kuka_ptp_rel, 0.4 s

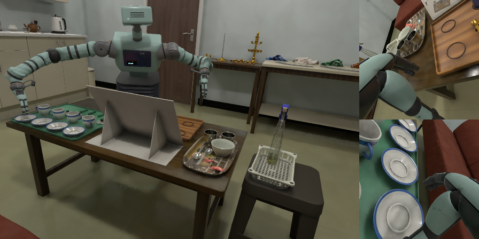R joints 29 83 -13 64 138 -60 -47, 566 -574 63, 0 0 -100, 87 50 0, 81, tips 13 -22 96, 18 101 97, 3 101 98. L joints -9 63 40 134 85 -83 48, 450 419 165, 0 0 -100, -100 0 0, 81, tips 13 11 103, 18 -89 104, 3 -89 105. Torso joints 19. Base. Camera 1774 108 497, -92 12 -36, 11 99 6

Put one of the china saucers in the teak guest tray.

R: PTP_REL {A1 1.20, A2 -4.90, A3 0.48, A4 -3.94, A5 -0.86, A6 0.18, A7 -4.43}
